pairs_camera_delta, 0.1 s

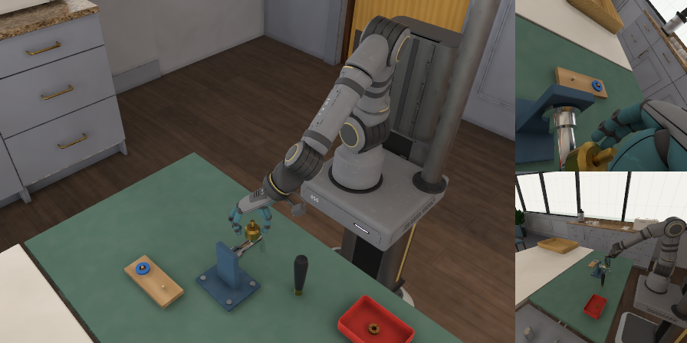R -13 129 1053, -1 77 64, -100 -2 1, 44, tips 13 11 105, 20 68 106, 5 68 106. Base. Camera 899, 0 -77 -64

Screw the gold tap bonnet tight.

position x=+1 y=+3 z=+1 rotation rx=+0.1 ry=-24.3 rz=-20.8 grip=+1 thumb thumb_x=+0 thumb_y=+0 thumb_z=+0 index index_x=+0 index_y=+0 index_z=+0 middle middle_x=+0 middle_y=+0 middle_z=+0 | base forward=+0 left=+0 turn_left=+0.0
